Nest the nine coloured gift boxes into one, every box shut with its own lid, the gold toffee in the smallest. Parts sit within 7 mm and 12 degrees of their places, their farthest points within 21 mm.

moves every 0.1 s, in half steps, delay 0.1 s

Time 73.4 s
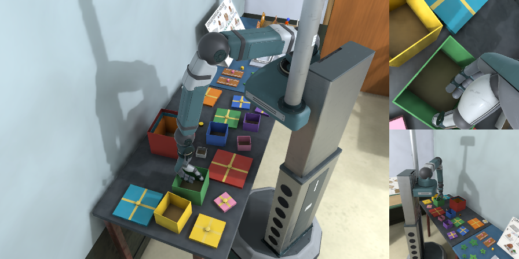C545 R488779456556580480424560526040t516509625i521563625m504563625e509639473

R488422538t500498500
R495460518t500499500
R498490504
hold
hold
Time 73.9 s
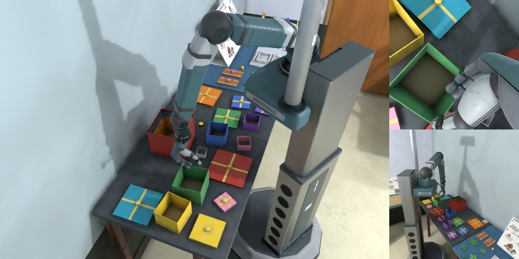C545 R486767462556580480424560526043t516505624i521563625m504563625e511626479

hold
R505490493500498500500t499512500
R509486481500494500500t499516500
R516504467500488500500t500516500
R522524458500486500500t500515500
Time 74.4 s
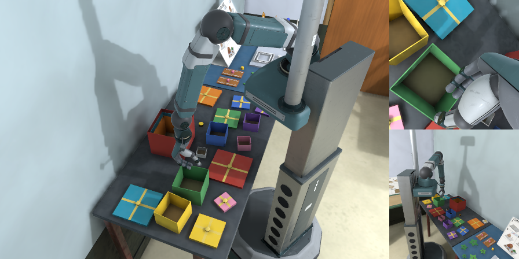C545 R487765459557580482424560524033t515516624i521563625m504563625e512624478

R519530461500486500500
R514524471500490500500t500504499i500497499m500498499
R506514486t500503500i500500501m500500499
R503504497t500504499i500498499m500499499
R500500500500500500500t501511498i500495498m500497499
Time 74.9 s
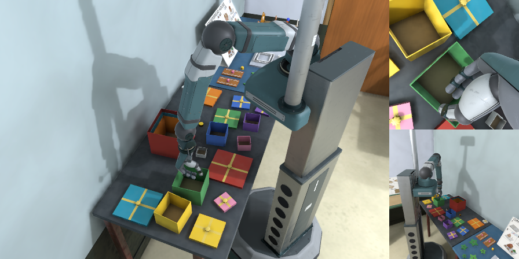C545 R491771452559580487422560517021t515527624i521562625m504562625e513629471

Rt500501500i500499500m500501501
R500500500t500505499i500497500m500499500
R501504501t499496501i500504501m500502501
R501520501t500498501
R500542500i500504501
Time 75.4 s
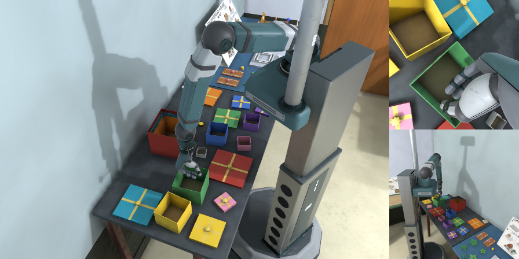C545 R491772452559580487422560517014t515532623i521560625m504562625e513630471

R500564500t500499501
R500576500
R500578500
R500572500
R500558500
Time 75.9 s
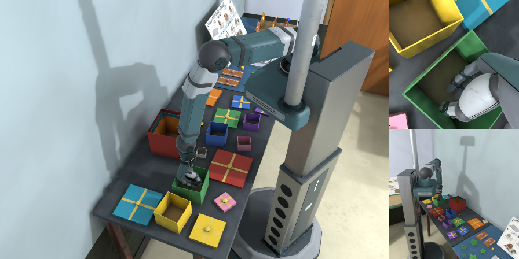C545 R491789452559580487422561517018t515530625i521563626m504563625e510645470

R501544501
R500524500
hold
hold
hold
Rt501493501
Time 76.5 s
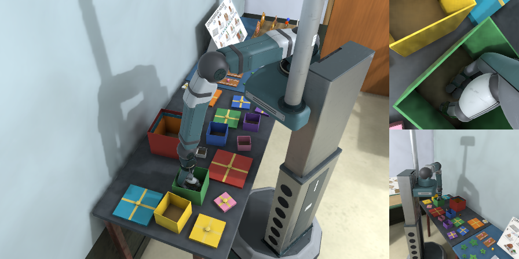C545 R491797452559580487422560517018t515530625i521563626m504563625e509654469

Rt503492501
Rt503492501
Rt501492501
Rt500493500
Rt499493500
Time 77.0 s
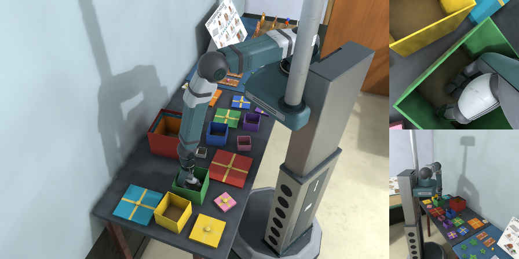C545 R491797452559580487422560517027t518521626i521563626m504563625e509654469

Rt499493500
Rt499493500
Rt500493500
Rt501492500
hold
Rt500493500
R501496501
R500482503
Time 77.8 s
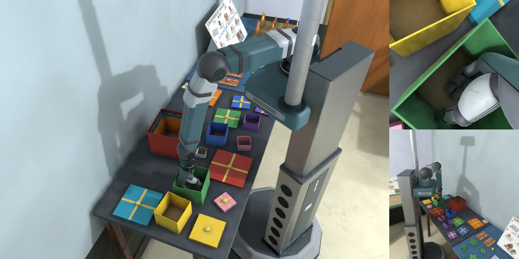C545 R491797452559580487422560517031t517517625i521563626m504562625e509654469

R494464505
R484442515t499493500
R472426526t499493499
R460414539500502500500t500493499
R454410550t500493499
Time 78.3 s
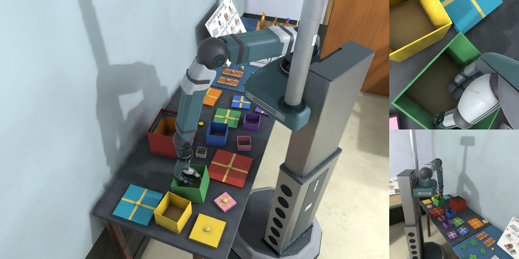C545 R487783456558580487422560518040t516508625i521563626m504563625e509644473

R463426545t501496500
R481462523
hold
Rt500499500
R501496499t499510500
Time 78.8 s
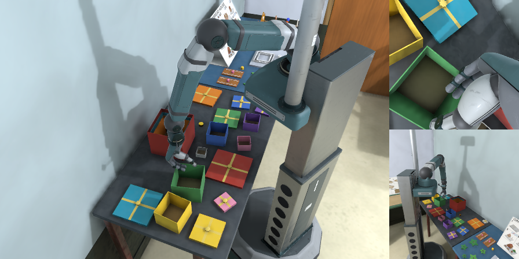C545 R480771463558580486422560518045t516503625i521563626m504563625e509632480

R507484496500496500500t499513500
R515480487500492500500
R527492473500486500500t499515500
R536506465500482500500t499515500
R531512466500482500500t500511500
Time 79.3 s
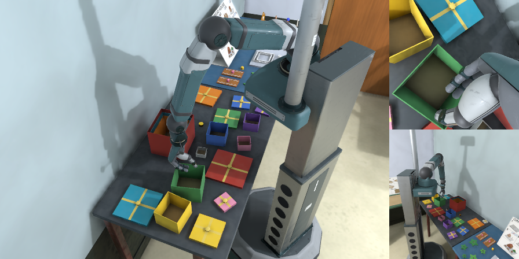C545 R484769459559580491421560512029t515519625i521563626m504563625e510629478

R524510476500486500500t500505499i500496499m500499500
R512506489t500502500i500499500m500501500
Rt500503500i500501500
Rt500503500i500502500m500501500
hold
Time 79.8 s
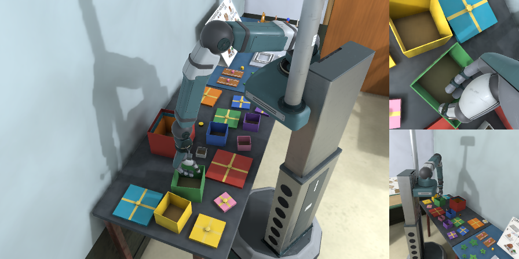C545 R488771455560580495420560506020t515528625i521563625m504563625e512630473

R501506501
R501524501
R500546500
R500568500
R500578500
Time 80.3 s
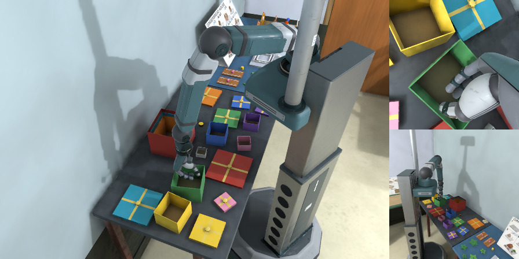C545 R488778455560580495420560506019t515530624i521563625m504564625e511635473

R500578500500500500500
R500568500
R501556501
R501540501
R500520500
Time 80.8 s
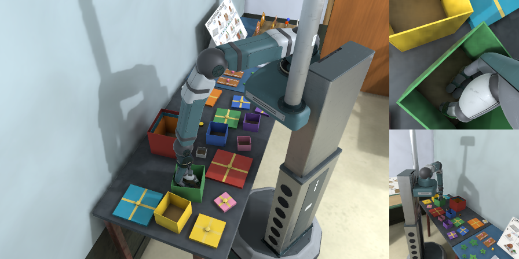C545 R489795456560580496421561506019t515530624i521563625m504564625e508652472

hold
hold
Rt500496500
Rt501492501
Rt503492501
Rt502492500
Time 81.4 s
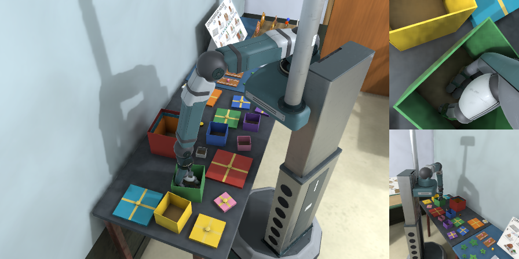C545 R488797455560580495420560506023t516525625i521563625m504563625e508655472

Rt501492500
Rt500493500
Rt500493500
Rt500493500
Rt500493500
Rt500493500
Rt500493500
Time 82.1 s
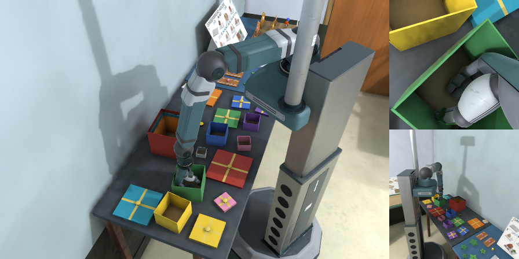C545 R488797455560580495420560506031t517517625i521563625m504563625e508655472

hold
R501498501t500493500
R501484501
R498464504
R497440511
R493420522500502500500t499493500
R490406534t499493499
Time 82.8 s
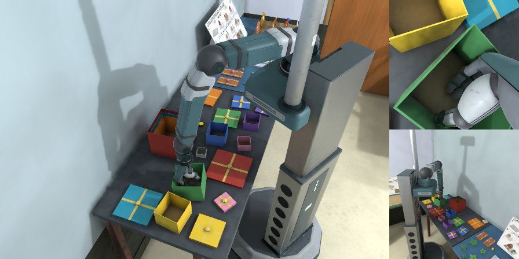C545 R488790457560580495420560506036t517512625i521563625m504563625e508648473

R485398543501504499500t499494499
R485396549501504499500t499496500
R488416541501504499500
R495458521t500498501
R498490504
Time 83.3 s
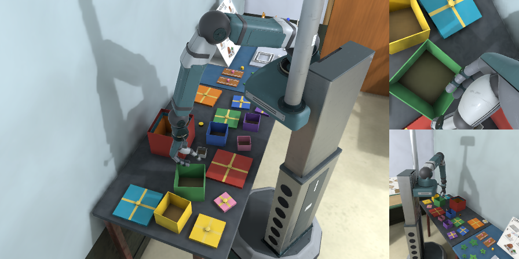C545 R485765467559580493420560509044t515504624i521563625m504563625e511625482

Rt500499500
R500500500500500500500t500498500
Rt500498500
hold
Rt500498500
